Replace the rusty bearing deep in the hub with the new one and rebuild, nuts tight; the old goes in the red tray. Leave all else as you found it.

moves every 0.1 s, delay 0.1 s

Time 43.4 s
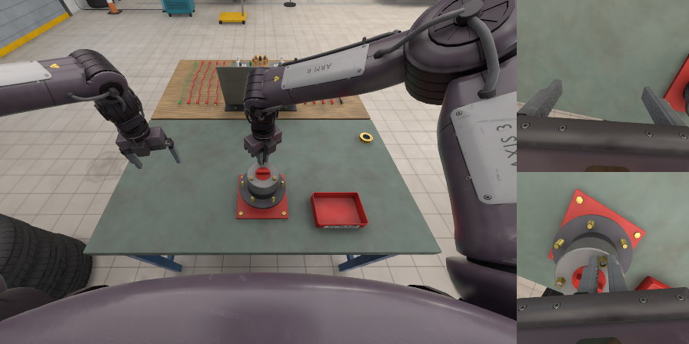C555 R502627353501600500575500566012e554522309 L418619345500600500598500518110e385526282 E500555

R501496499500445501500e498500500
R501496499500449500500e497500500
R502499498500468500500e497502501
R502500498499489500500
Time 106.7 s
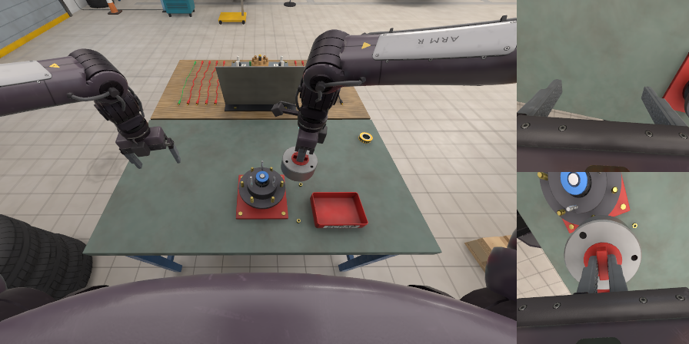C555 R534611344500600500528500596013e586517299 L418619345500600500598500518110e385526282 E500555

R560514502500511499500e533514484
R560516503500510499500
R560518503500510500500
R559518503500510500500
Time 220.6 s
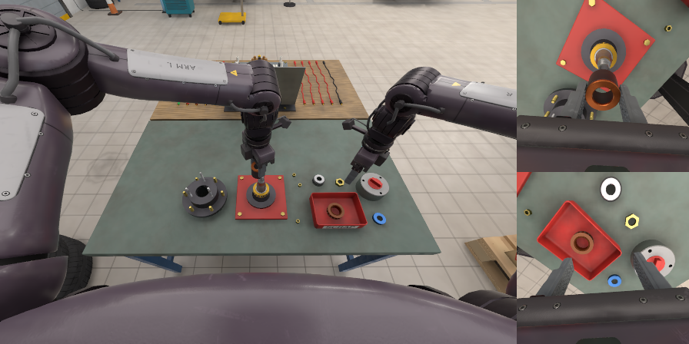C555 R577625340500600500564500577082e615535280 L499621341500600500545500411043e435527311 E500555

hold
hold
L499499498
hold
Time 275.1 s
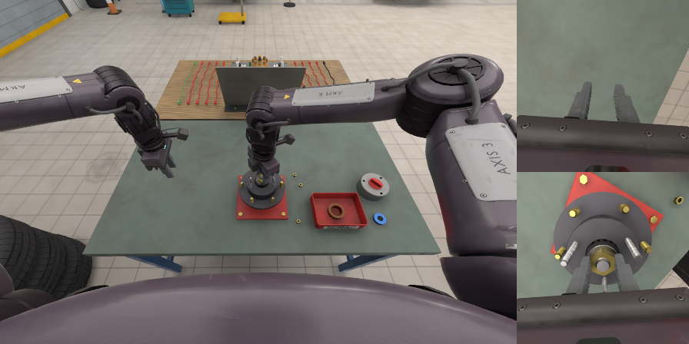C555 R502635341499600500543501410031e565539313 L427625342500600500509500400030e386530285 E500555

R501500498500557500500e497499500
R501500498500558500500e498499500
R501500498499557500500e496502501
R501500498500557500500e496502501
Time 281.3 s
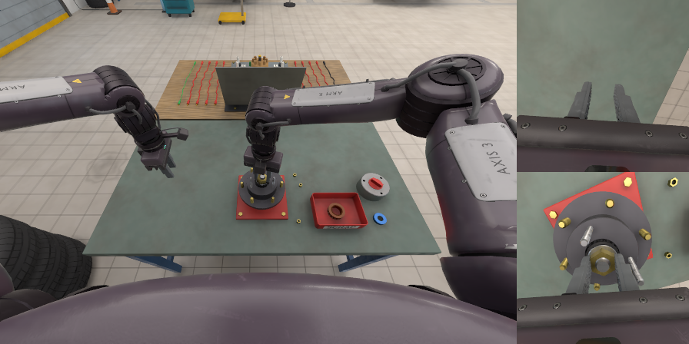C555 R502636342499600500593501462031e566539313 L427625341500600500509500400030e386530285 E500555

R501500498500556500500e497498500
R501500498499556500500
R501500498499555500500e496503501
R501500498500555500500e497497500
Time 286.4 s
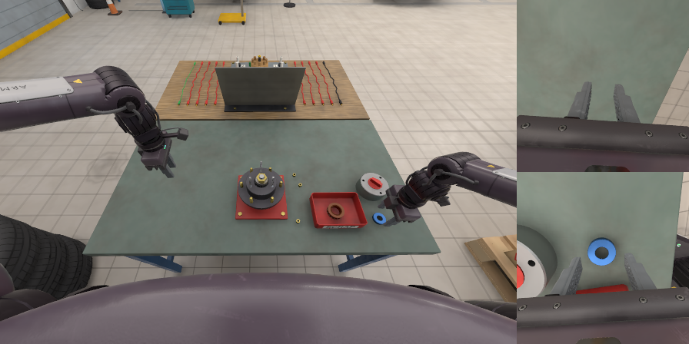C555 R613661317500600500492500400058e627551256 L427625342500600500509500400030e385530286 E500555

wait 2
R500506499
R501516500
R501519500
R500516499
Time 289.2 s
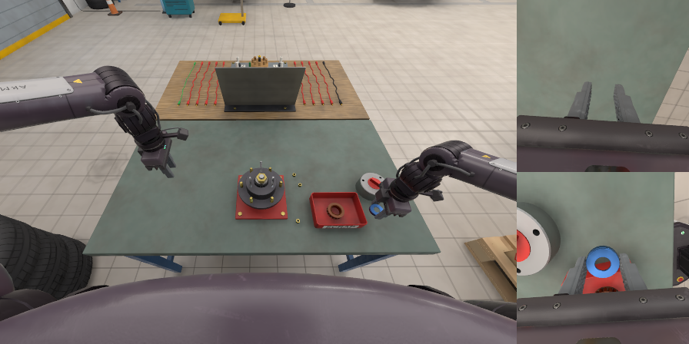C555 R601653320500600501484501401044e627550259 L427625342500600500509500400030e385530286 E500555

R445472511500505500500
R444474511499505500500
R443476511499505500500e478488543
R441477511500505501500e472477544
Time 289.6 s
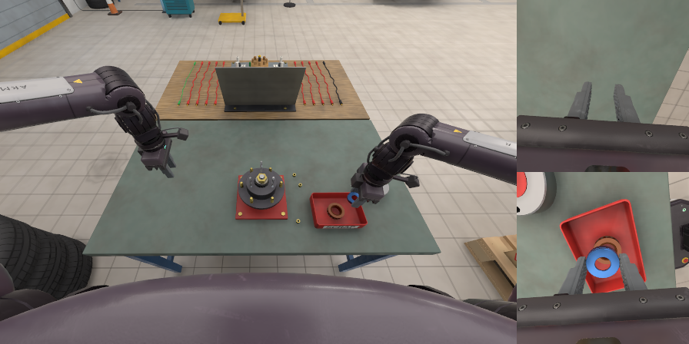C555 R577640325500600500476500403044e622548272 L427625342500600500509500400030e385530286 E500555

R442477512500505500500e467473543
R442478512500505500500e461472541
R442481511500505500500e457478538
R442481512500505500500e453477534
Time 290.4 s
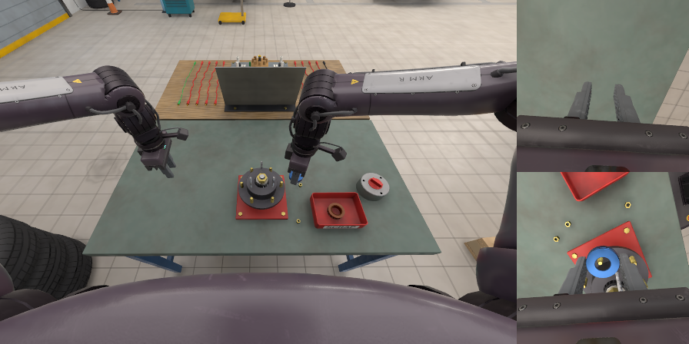C555 R525623337500600500462500408044e587528304 L427625342500600500509500400030e386530285 E500555

R450493510500506500500e449495513
R464502507501505501500e464504509
R480510503501504501500
R493517501500503501500
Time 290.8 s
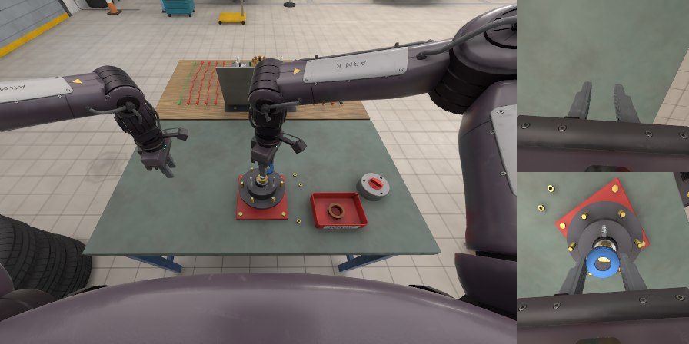C555 R504621341500600500454500411044e567526310 L427625342500600500509500400030e386530285 E500555

R500520500
R502514499
hold
hold
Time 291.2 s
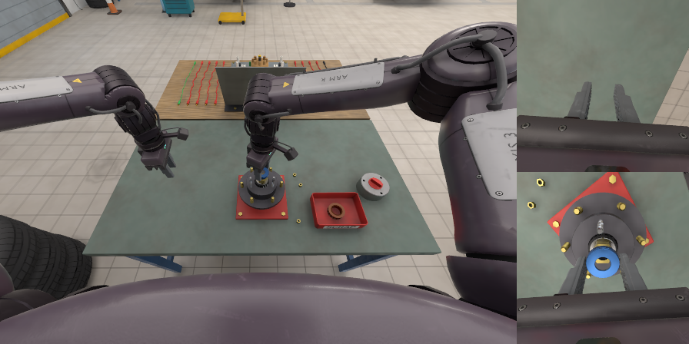C555 R501628342500600500451500413044e564530311 L427625342500600500509500400030e386530285 E500555

hold
hold
hold
R502499499
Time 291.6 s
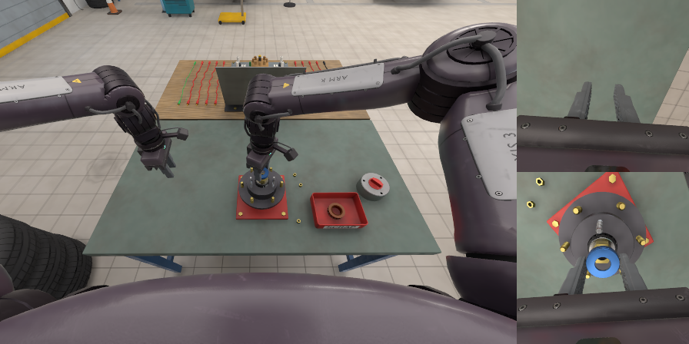C555 R501628342500600500451500413044e564530311 L427625342500600500509500400030e386530285 E500555

R503499499
R503500498
hold
hold
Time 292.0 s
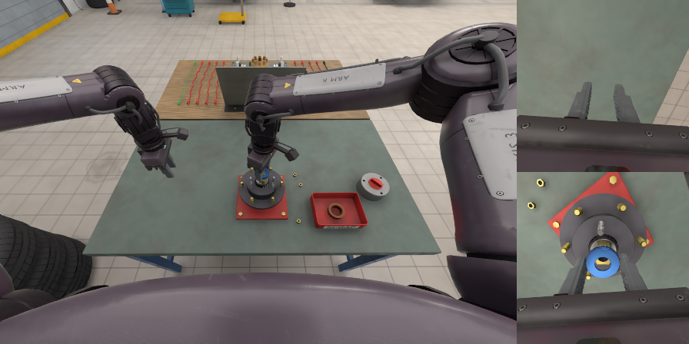C555 R502628341500600500451500413044e565530311 L427625342500600500509500400030e386530285 E500555

R501499499
R501500499
R500504499
R500509500
R501511500
R501510499
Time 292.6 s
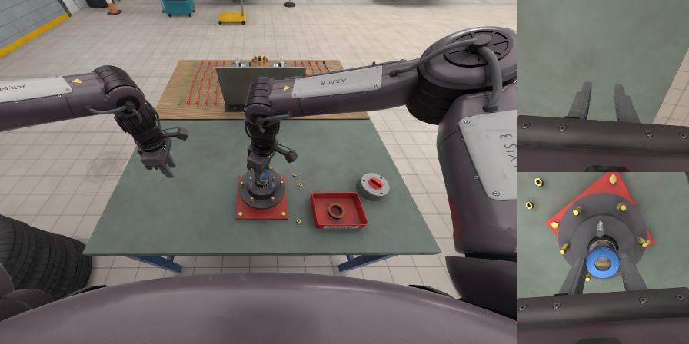C555 R502630342500600500451500413044e564532312 L427625342500600500509500400030e386530285 E500555

R501509498
R501506499
R501503499
hold
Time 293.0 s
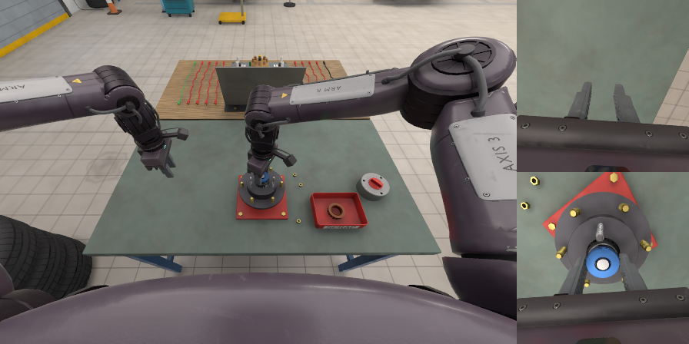C555 R502634342500600500451500413044e563534312 L427625342500600500509500400030e386530285 E500555

hold
R501501499500500500514
hold
hold
hold
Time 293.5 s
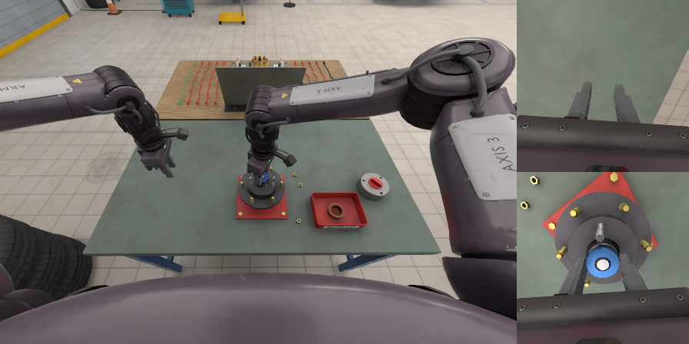C555 R502634342500600500451500413044e563534312 L427625342500600500509500400030e386530285 E500555

hold
hold
hold
R502493498
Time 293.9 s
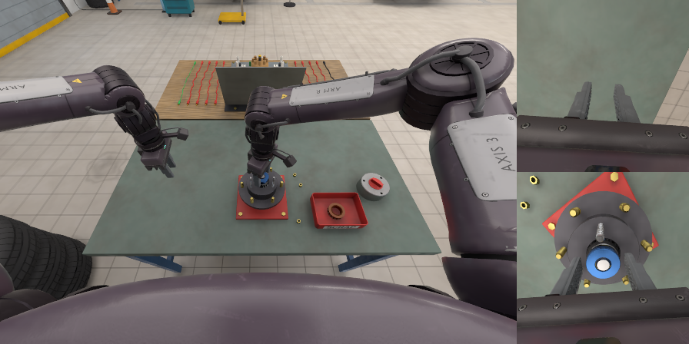C555 R502635342500600500451500413058e563535312 L427625342500600500509500400030e386530285 E500555

R502486499500500500466
R501488499
hold
hold
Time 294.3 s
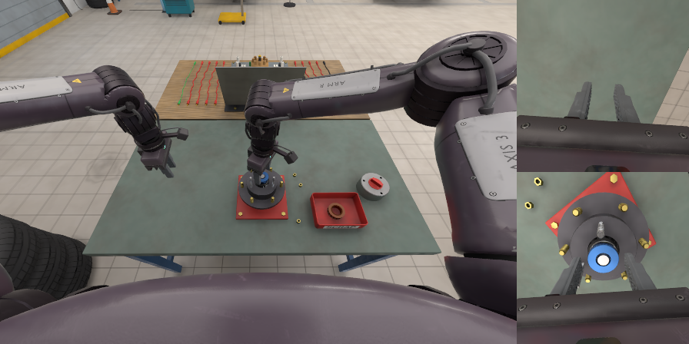C555 R502631342500600500451500413058e564533312 L427625342500600500509500400030e386530285 E500555

R501499499
hold
hold
hold
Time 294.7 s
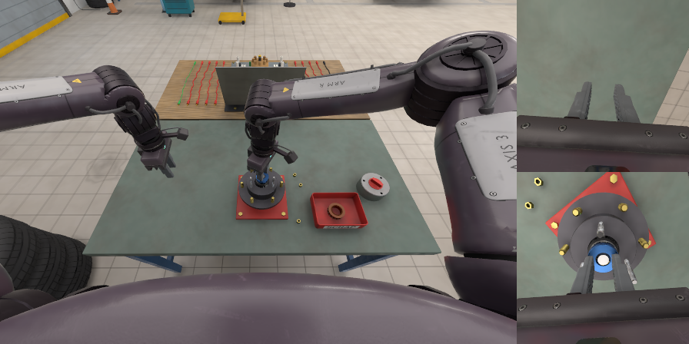C555 R502631342500600500451500413024e564533312 L427625342500600500509500400030e386530285 E500555

hold
R501503499
R501509499
R501512499
R501513499
R501514499
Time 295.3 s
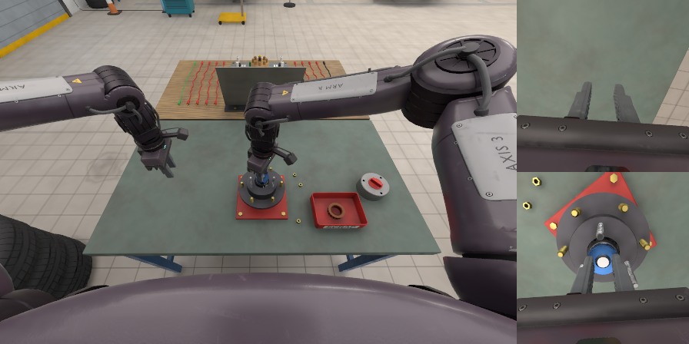C555 R502633342500600500451500413024e564534313 L427625342500600500509500400030e386530286 E500555

hold
hold
hold
R502502499e497498500
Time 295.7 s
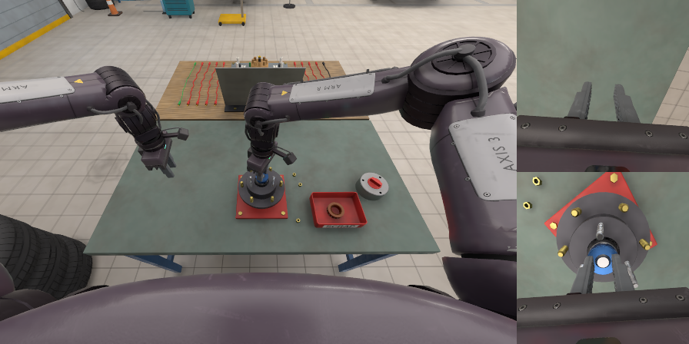C555 R501633343500600500451500413024e563534314 L427625343500600500509500400030e386530287 E500555

R502489499500499500506
R503474499500495500500
R507464498501488500500
R523474498501473500500
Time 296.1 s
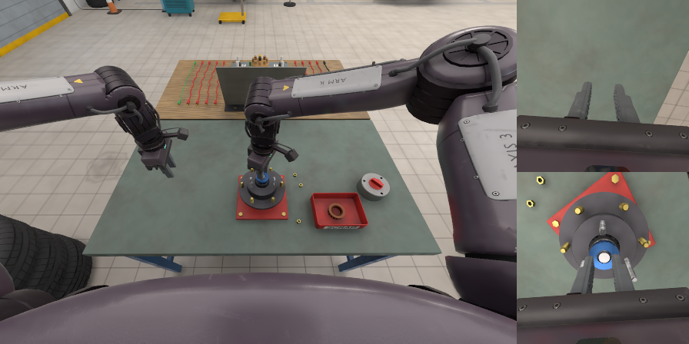C555 R502628342500600500454500411024e565530310 L427625342500600500509500400030e386530285 E500555

R540489500500461500500e525482489
R553500502499458500500e532487487
R559505504500459500500e535490485
R561509504500462500500e537496484
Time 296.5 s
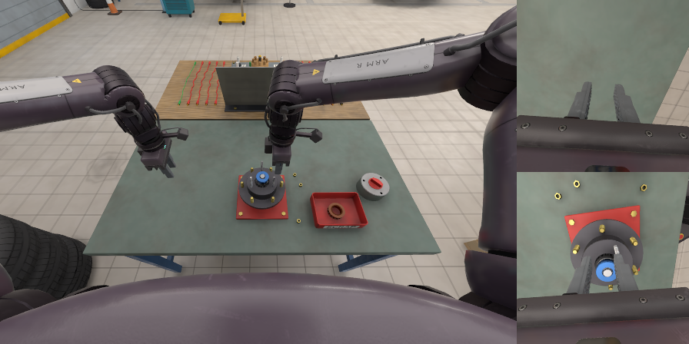C555 R517621343500600500504500400030e576522306 L427625342500600500509500400030e386530285 E500555

R560509503500464500500e541511485
R560510502500466500500e540517485
R560511502500467500500e537518483
R560512503500467500500e534521482
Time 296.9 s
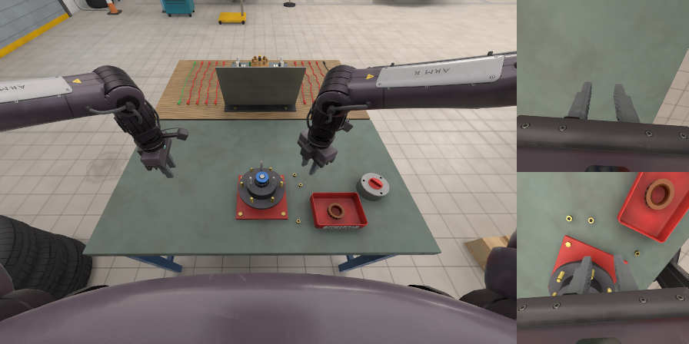C555 R543626344500600500555501417030e594524298 L427625342500600500509500400030e385530285 E500555

R560513503500467500500e528518482
R559513503500468500500e523515483
R559512504500467500500e521518484
R559513503500466499500e518517485
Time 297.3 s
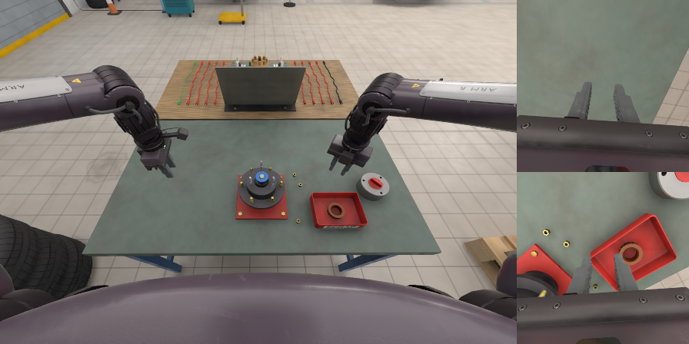C555 R570631346499600500588501453030e608532289 L427625342500600500509500400030e385530285 E500555

R559513502501466499500e514515487
R558513503501464500500e510513490
R557513503500461500500e507513493
R553512503500459500500e504513497
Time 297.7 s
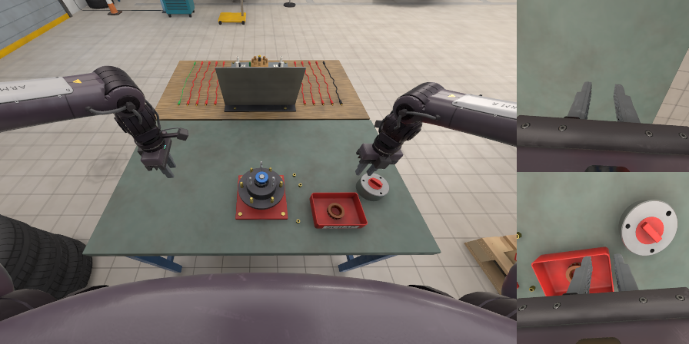C555 R596637348500600500600500503030e615539282 L427625342500600500509500400030e385530285 E500555

R545510503501459500500e500512502
R528506501501467500500e499509503
R511502499500478499500e498505504
R502500499500489499500
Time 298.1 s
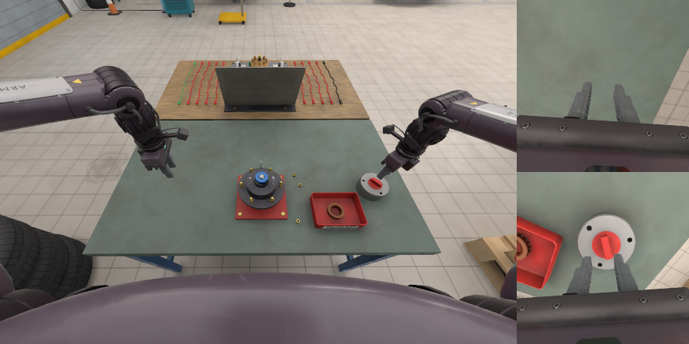C555 R615643349499600500583501556030e617544280 L427625342500600500509500400030e385530285 E500555

R499499499
R499498500501499500500
hold
R499499499500500500500
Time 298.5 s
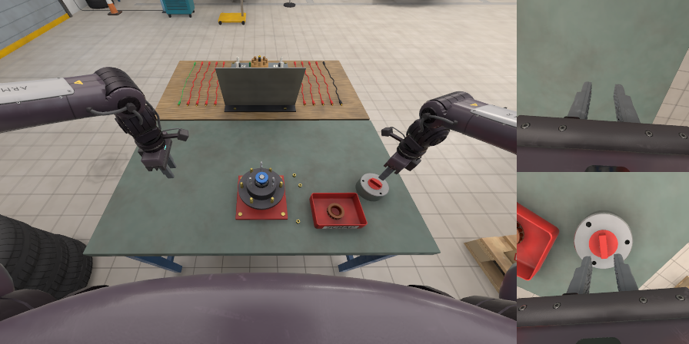C555 R616643349500600500576500565030e617544280 L427626342500600500509500400030e385530285 E500555

R499501499
R499510499
R499520500
R499526500
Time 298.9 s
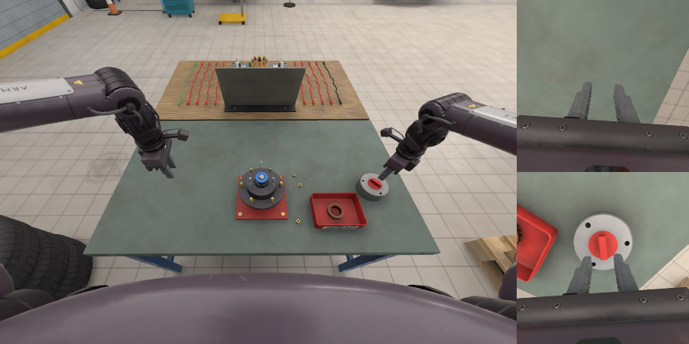C555 R616645350500600500576500565030e617545281 L427626342500600500509500400030e385530285 E500555

R499526499
R500520499
R499513499
R499506499
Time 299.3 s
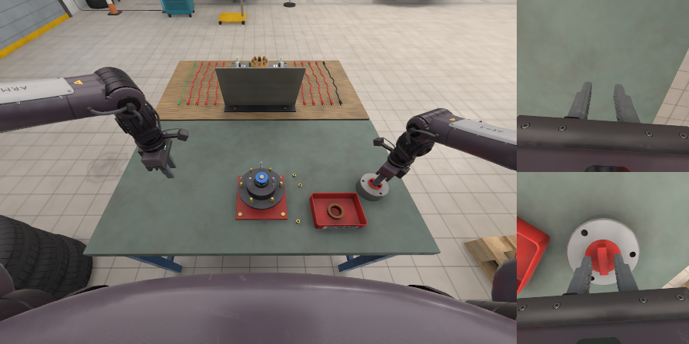C555 R616656350500600500576500565030e614550284 L427626342500600500509500400030e385530285 E500555

hold
hold
R500499499500500500470
hold
hold
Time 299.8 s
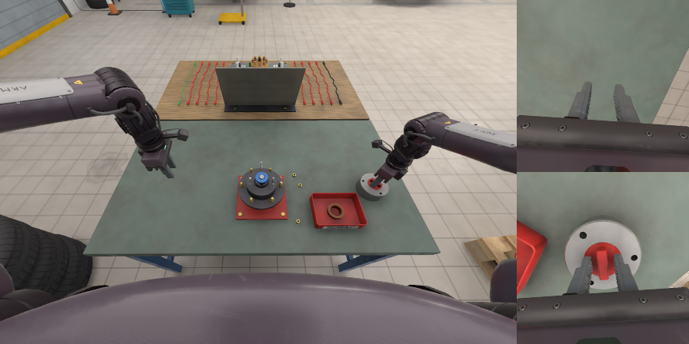C555 R616658350500600500576500565030e614551285 L427626342500600500509500400030e385530285 E500555

hold
hold
hold
R499498499
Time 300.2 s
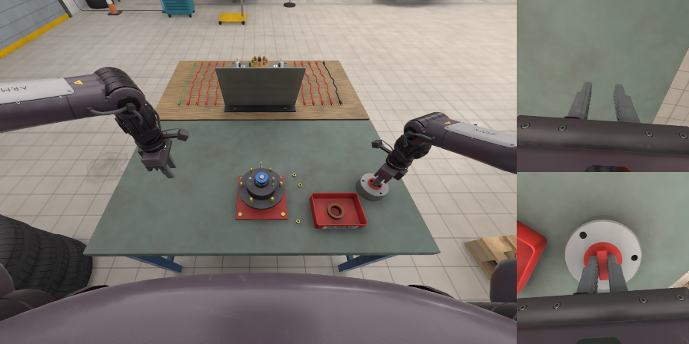C555 R616658350500600500576500565013e614551285 L427626342500600500509500400030e385530285 E500555

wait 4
R498497499
R497497499
hold
hold
R498495499
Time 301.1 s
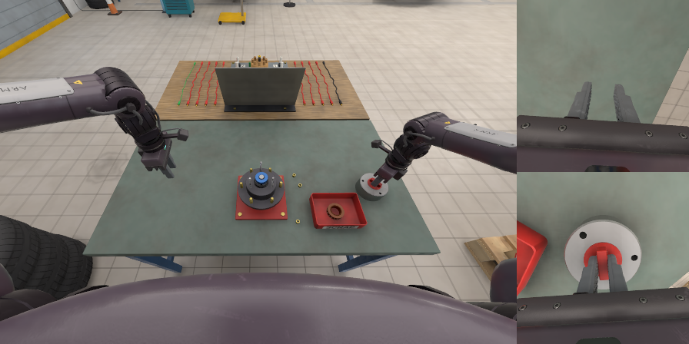C555 R615658350500600500576500565013e614551284 L427626342500600500509500400030e385530285 E500555

R497485499500499500500
R494473498500497500500
R481462498501492500500e505489493
R467453496500489500500
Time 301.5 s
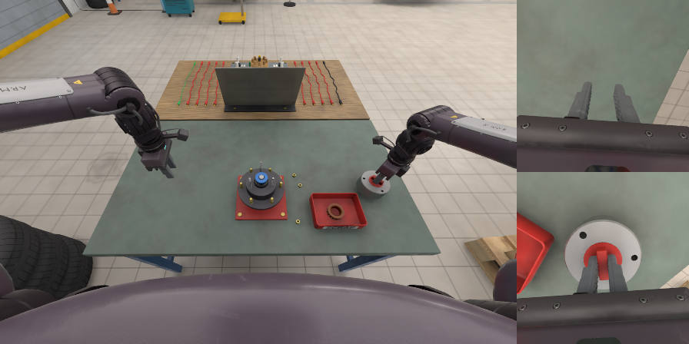C555 R613651349500600500574500567013e615548283 L426625341500600500509500400030e385530285 E500555

R454453496500488500500
R447460495500488500500e494482506
R443466494500489500500e491484510
R443468495500489500500e488484513
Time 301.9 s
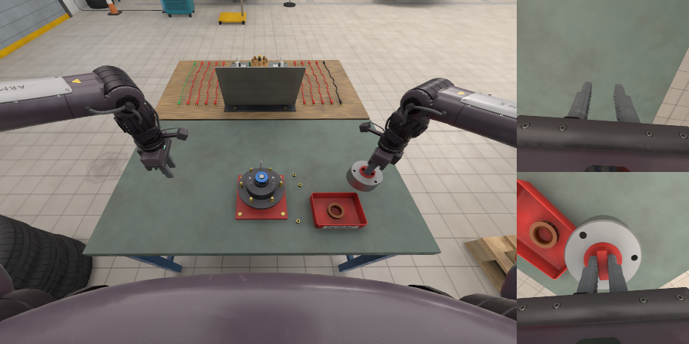C555 R593633348500600500561500580013e616541281 L426625342500600500509500400030e385530285 E500555

R441470495500489500500e483481517
R440472495500490501500e478477520
R440474494500490500500e475477521
R440475494500490500500e470474521
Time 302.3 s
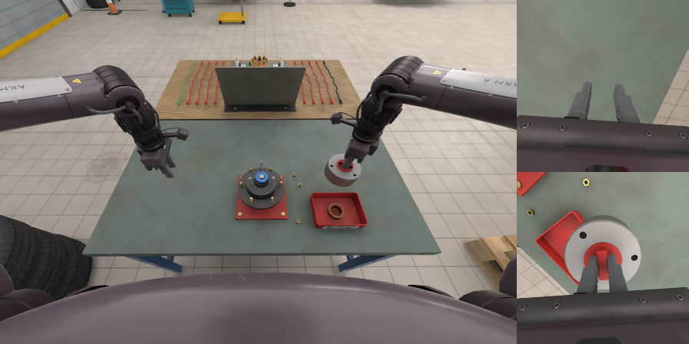C555 R568622346500600500547500588013e610533287 L427625341500600500509500400030e385530285 E500555

R440476494500490500500e466477522
R440477495501490500500e464481521
R439479494501489500500e459479519
R439480494500489501500e456480518
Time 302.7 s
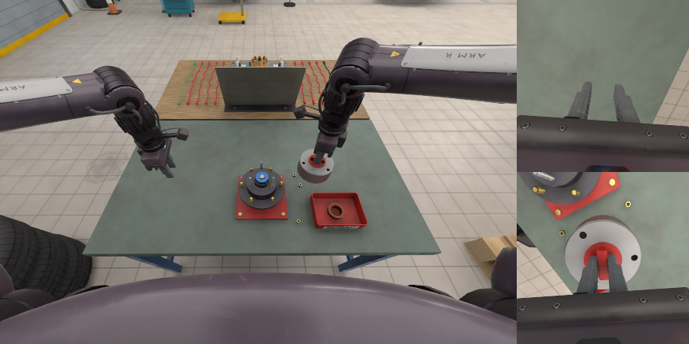C555 R542613344500600500533500595013e597523295 L427625341500600500509500400030e385530285 E500555

R439482494500489501500e454487518
R439485494500488500500e453492516
R442490494500487500500e452496514
R448493495501487501500e456498511
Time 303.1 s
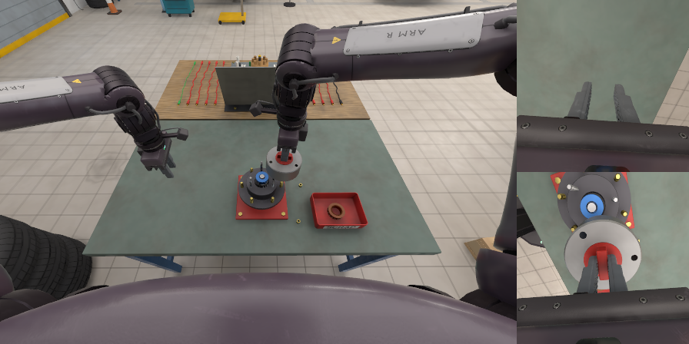C555 R514607342500600500515500599013e578517303 L427625341500600500509500400030e386530285 E500555

R464501496501489501500e467501508
R481507497500491500500e479504505
R495505498500495500500e489504503
R501500499e496502501
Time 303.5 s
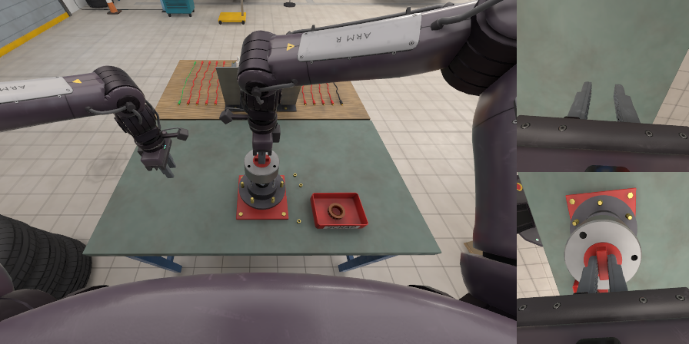C555 R501609341501600500499500600013e564517306 L427625341500600500509500400030e386530285 E500555

R502497499e498501501
Re497501501
hold
hold
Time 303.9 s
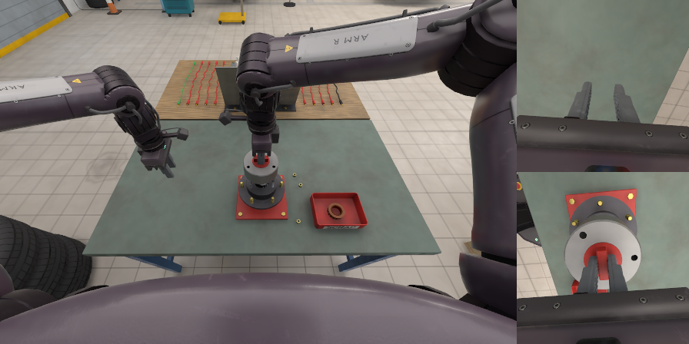C555 R500610341500600500499500600013e563517306 L427625341500600500509500400030e386530285 E500555

R502502499
R504508499
R504513499
R502514499
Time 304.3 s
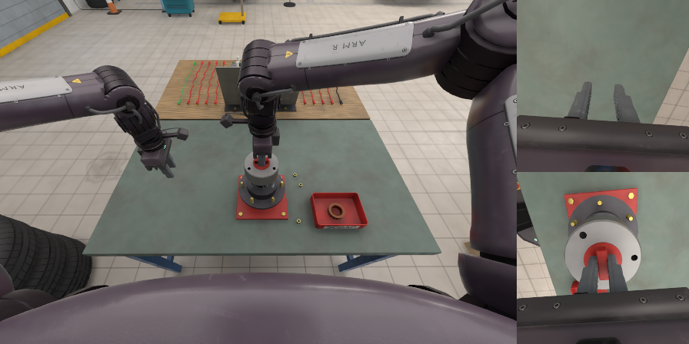C555 R501613341500600500499500600013e564519307 L427625341500600500509500400030e386530285 E500555

R501521499
R501531499
R502539499
R500499503
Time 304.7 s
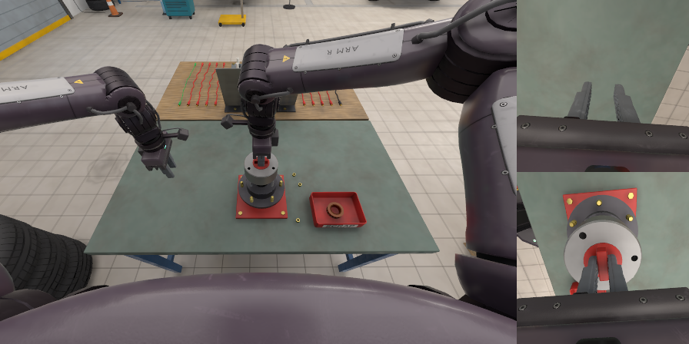C555 R500614344500600501499499600013e562521311 L427625343500600501509501400030e386531288 E500555

R500500504
hold
hold
hold
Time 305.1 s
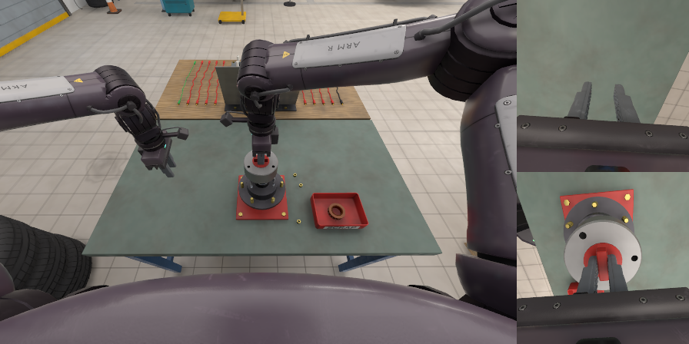C555 R500613343500600500499500600013e562520307 L427625342500600500509500400030e386530285 E500555

R503497493
R503494494
R503493493
R503494492
